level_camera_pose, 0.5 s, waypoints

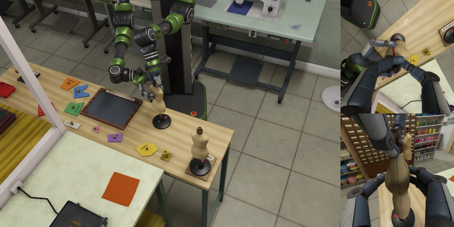R -155 1098 1030, 71 17 -69, -70 1 -72, 42, tips 0 -31 145, 12 29 146, -12 29 146. L -148 1035 1027, 0 100 2, 36 2 -93, 3, tips 0 13 142, 12 5 137, -12 -19 146. Base. Camera 1338, -6 78 63, 100 8 0
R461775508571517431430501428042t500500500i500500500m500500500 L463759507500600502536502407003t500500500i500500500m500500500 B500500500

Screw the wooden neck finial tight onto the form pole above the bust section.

R462775508571517432431500428028t500534486i500472491m500473491 L463758506501600499493500400000t500482492i500500501m500524490
